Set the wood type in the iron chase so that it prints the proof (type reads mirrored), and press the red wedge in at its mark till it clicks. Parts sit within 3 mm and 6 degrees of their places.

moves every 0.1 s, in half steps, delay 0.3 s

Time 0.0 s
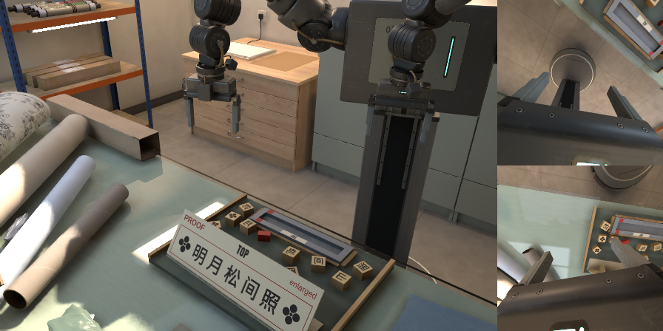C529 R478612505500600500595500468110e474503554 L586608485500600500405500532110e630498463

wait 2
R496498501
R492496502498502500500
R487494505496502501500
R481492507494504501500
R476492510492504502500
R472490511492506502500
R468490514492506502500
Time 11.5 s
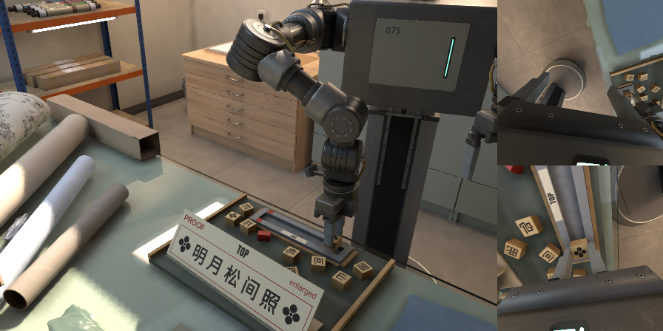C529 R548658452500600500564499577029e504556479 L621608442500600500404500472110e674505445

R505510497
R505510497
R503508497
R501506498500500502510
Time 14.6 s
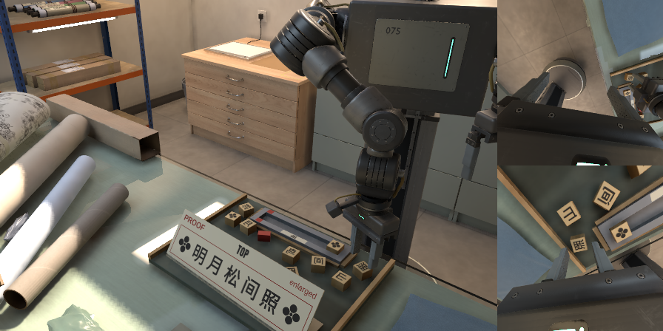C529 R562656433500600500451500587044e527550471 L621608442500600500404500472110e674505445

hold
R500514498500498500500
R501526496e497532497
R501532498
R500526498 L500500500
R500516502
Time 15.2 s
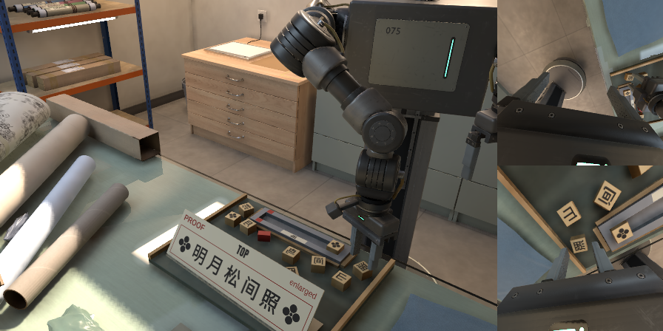C529 R562657433500600500451500587044e527551471 L621608442500600500404500472110e674505445

R500504500500500500500
hold
hold
hold
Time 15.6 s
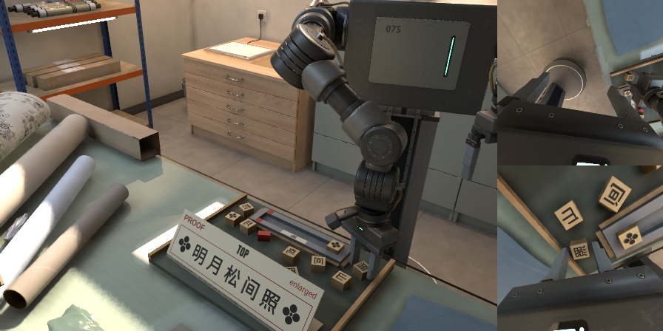C529 R562663433500600500450500587044e527557470 L621608442500600500404501472110e674504444

R500500500500500500476
hold
hold
hold
hold
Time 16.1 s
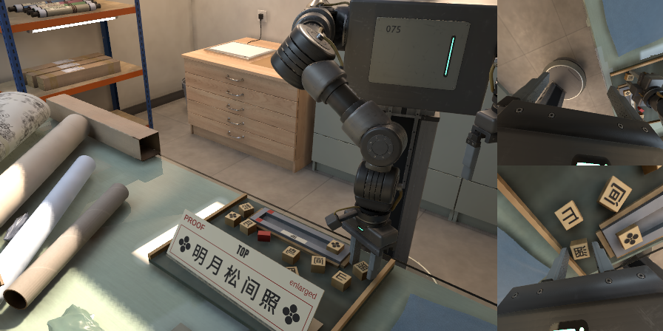C529 R562662433500600500450500587043e527557470 L621608442500600500404500472110e674504444

hold
R500494500
R500486500
R500472500
R499460502
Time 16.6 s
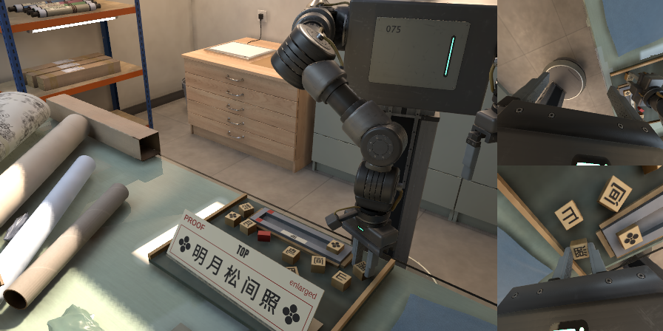C529 R562662433500600500450500587029e527557470 L622608442500600500404500472110e674504444

R496452507500508500500
R489452515500520500500
R476464530502542500500
R464480546502566500500e439492521
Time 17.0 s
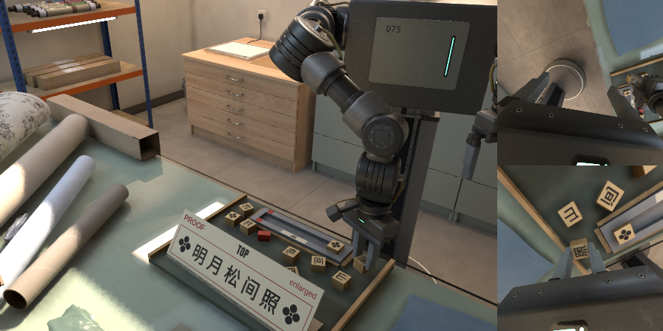C529 R562656433500600500451500587029e526553471 L622608442500600500404500472110e674504444

R452492557500584500500e424498528
R449498562500590500500
R449500563500592500500
R451502561502592500500
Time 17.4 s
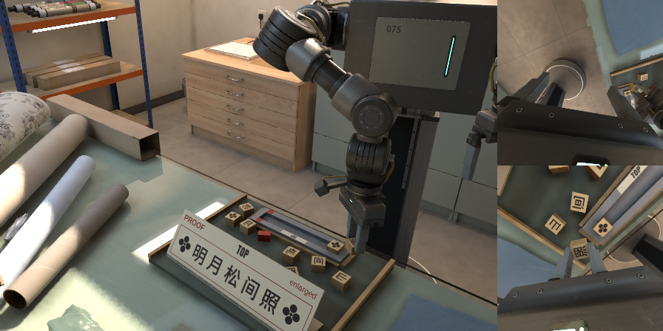C529 R556650440500600500483500599029e518549473 L622608442500600500404500472110e674504444

R457508553502580500500
R468516538502558500500e462516521
R481526525500536500500
R492530510500516500500
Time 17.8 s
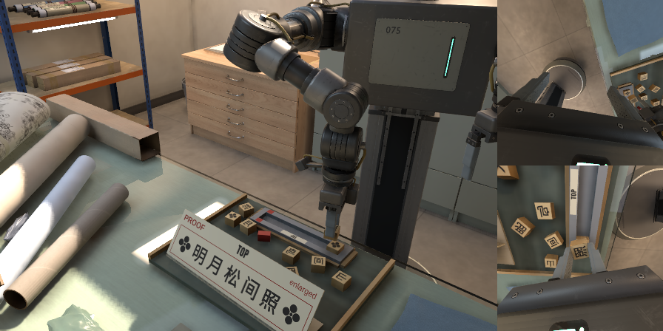C529 R546650452500600500545500589029e502552480 L621608442500600500404500472110e674504445

R499528502
R500522500
R502512500
hold
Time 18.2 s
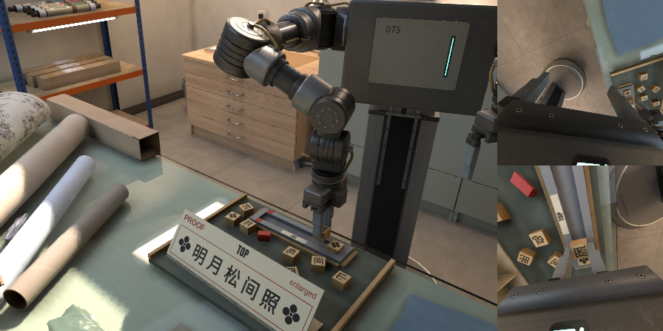C529 R542655456500600500564500577029e497555483 L622608442500600500404500472110e674504444

hold
R500500500
hold
hold
R502504500
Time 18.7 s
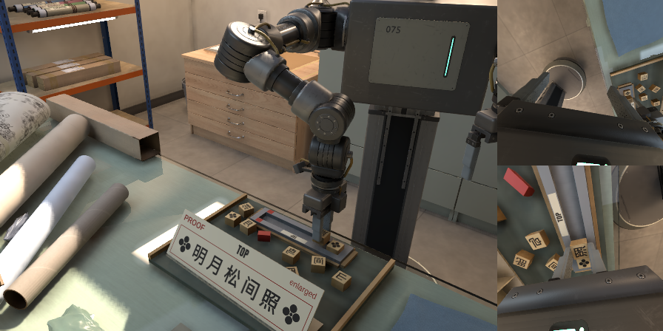C529 R543657456500600500563500577029e497558483 L622608442500600500404500472110e674504444

R504508499498502500500
R505510497
R505510495
R503510495
R503510497
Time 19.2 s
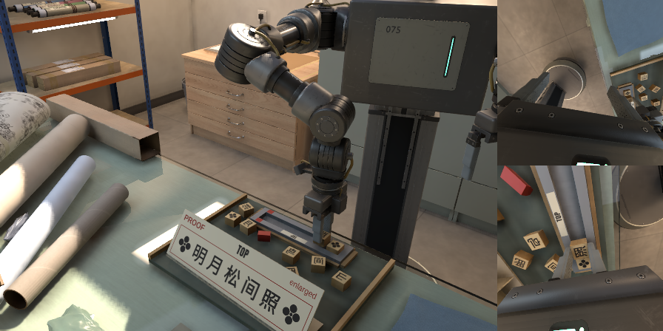C529 R543659456500600500564500577029e497559483 L622608442500600500404500472110e674504444

R503508497
R502506500500500500510
R502504500500500500509
hold
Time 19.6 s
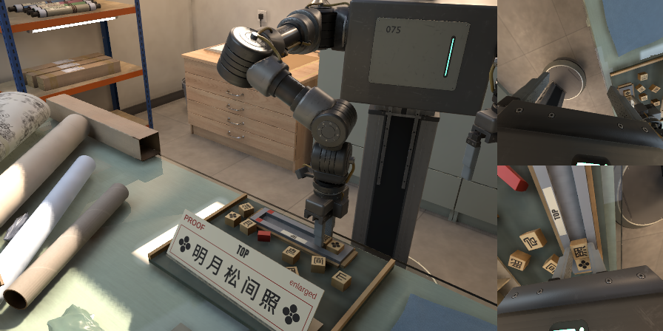C529 R544661455500600499564500577029e498560482 L622608442500600500404500472110e674504444

R500500500
hold
hold
R500498500
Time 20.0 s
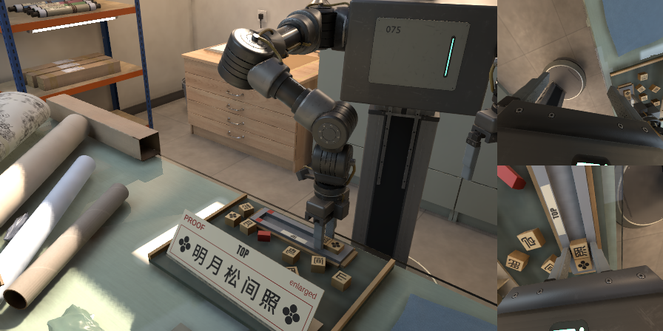C529 R544661455500600499564500577038e499561482 L622608442500600500404500472110e674504444

R500490500
R500480500500498500500
R498468492500494500500
R493460481500482502500
R484466450502456501500e515462492
R476482426502432500500e531468484
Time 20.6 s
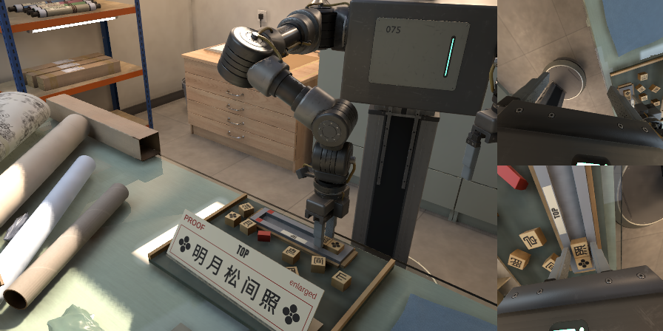C529 R544660455500600500564500577038e498560482 L621608442500600500404500472110e674504444

R475500422502432500500
R480512441500448500500
R489518470500472500500
R496514491
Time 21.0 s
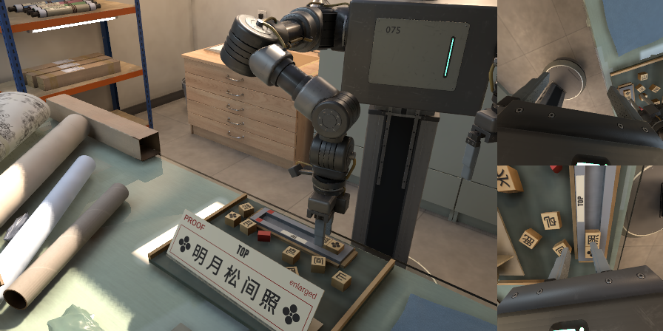C529 R541654446500600501540500592038e502553480 L622608442500600500404500472110e674504445

hold
R500502500498500500500
hold
hold
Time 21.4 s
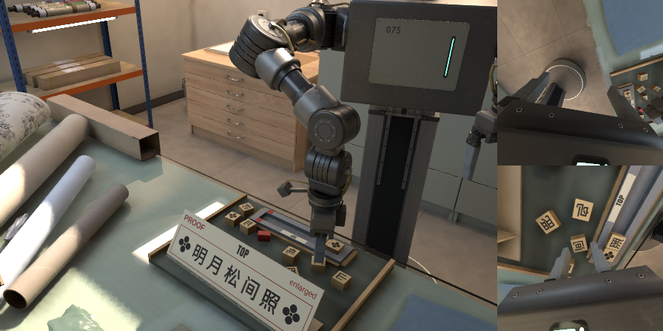C529 R539656438500600501517499599038e506554478 L621608442500600500404500472110e674504445

hold
R500514498500500500503
R500526498
R500532498500502500500
